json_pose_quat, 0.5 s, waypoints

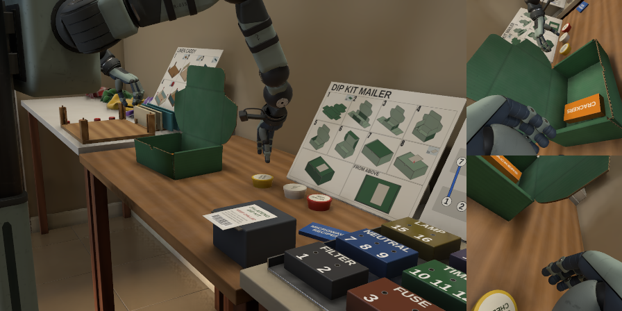R 513 -226 884, 1 0 -100, 50 86 1, 78, tips 13 -6 104, 18 84 105, 3 84 105, -10 85 102. L 357 258 981, 8 -11 -99, -57 81 -13, 20, tips 13 -23 104, 17 -55 105, 3 -56 106, -11 -56 102. Base. Camera -296 -1170 1198, 58 78 -25, 80 -60 0
{"right": {"position": [0.513, -0.226, 0.884], "rotation": [0.003, 0.260, 0.966, 0.003], "gripper": 0.078, "thumb": [0.013, -0.006, 0.104], "index": [0.018, 0.084, 0.105], "middle": [0.003, 0.084, 0.105], "ring": [-0.010, 0.085, 0.102]}, "left": {"position": [0.357, 0.258, 0.981], "rotation": [0.021, -0.304, 0.951, -0.062], "gripper": 0.020, "thumb": [0.013, -0.023, 0.104], "index": [0.017, -0.055, 0.105], "middle": [0.003, -0.056, 0.106], "ring": [-0.011, -0.056, 0.102]}, "base": [0.000, 0.000, 0.000]}

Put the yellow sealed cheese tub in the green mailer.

{"right": {"position": [0.501, -0.228, 0.838], "rotation": [0.004, 0.260, 0.966, 0.003], "thumb": [0.013, -0.005, 0.104], "ring": [-0.010, 0.084, 0.102]}, "left": {"thumb": [0.013, -0.023, 0.105]}}
